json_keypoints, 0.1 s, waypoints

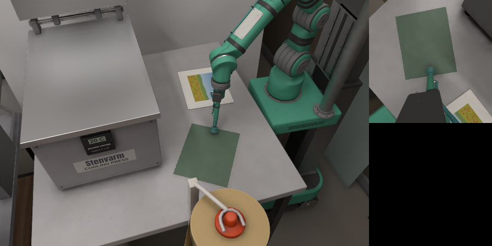R 443 195 12, 10 19 -98, 88 -47 0, 40. Camera 701 963 990, -11 -64 -76, -98 20 -2
{"arm": {"points": [431.0, 172.1, 129.6, 416.7, 209.1, 12.5, 469.5, 180.7, 12.4]}}

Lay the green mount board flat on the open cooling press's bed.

{"arm": {"points": [434.5, 179.5, 111.4, 420.3, 216.6, -5.8, 473.1, 188.2, -5.8]}}
